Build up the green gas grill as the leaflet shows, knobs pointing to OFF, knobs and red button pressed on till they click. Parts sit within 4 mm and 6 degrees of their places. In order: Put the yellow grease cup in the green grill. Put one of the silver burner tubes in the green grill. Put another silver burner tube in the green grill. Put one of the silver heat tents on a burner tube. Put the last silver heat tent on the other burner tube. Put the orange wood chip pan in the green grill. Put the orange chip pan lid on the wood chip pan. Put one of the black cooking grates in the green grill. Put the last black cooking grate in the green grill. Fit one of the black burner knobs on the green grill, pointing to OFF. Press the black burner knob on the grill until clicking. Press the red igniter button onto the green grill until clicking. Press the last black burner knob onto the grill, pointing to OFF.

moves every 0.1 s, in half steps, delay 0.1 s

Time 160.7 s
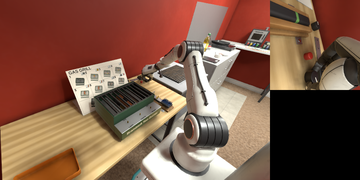C534 R539649516506591542401499516013t521543677i522592678m509563590r486560581l469559573e571541397

R501438460500486500500m500501499r500502499
R501434433500478500500
R503442414500472500500
R503454405498468501500
R502464403498466501500
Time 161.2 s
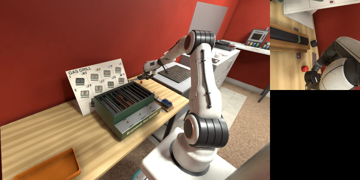C534 R539634500498590543400499498013t521543677i522592678m509564589r486561580l469560573e572528387

R502466402497466499500
R502466402496466500500
R502464402496466500500
R503464401496466500500
R502466402497466499500
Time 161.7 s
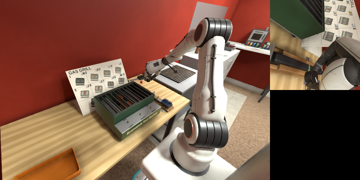C534 R538624474485590541406499467013t521543677i522592678m509564589r486561580l469560573e574516374

R502466403497466499500
R502466402496466500500
R502466402496466500500
R501466404496466500500
R502464402497464499500
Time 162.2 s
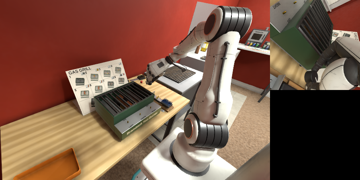C534 R538615447473590534421500439013t521543677i522592678m509564589r486561580l469560573e574508359

R502466403497466499500
R501466404496466500500
R501466404496466500500
R501466404497464499500
R499468405498464501500
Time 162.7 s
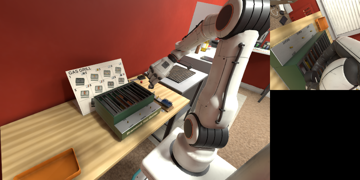C534 R537605420465590525444500417013t521543677i522592678m509564589r486561580l469560573e573502343

R499476410496468502500
R501492413496470500500
R499526429496474500500
R500558449496480500500
R500574471497488499500
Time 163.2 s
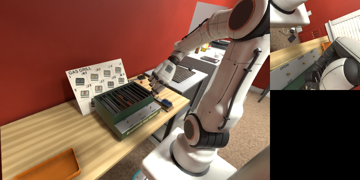C534 R537606397459590514468500405013t521543677i522592678m509564589r486561580l469560573e572500329

R502574490
R502560499
R502540499
R502518499
hold
